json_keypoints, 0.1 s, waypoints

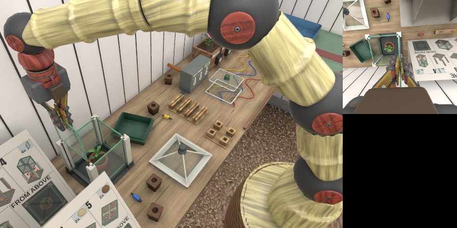R 729 96 324, 0 -1 -100, 27 96 -1, 2. Camera 289 434 879, 23 -65 -72, -92 -38 5
{"arm": {"points": [728.5, 97.3, 443.6, 726.1, 85.7, 323.6, 732.1, 107.0, 323.5]}}

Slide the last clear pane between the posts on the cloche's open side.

{"arm": {"points": [729.2, 98.2, 435.8, 727.7, 88.1, 315.8, 732.8, 107.4, 315.8]}}
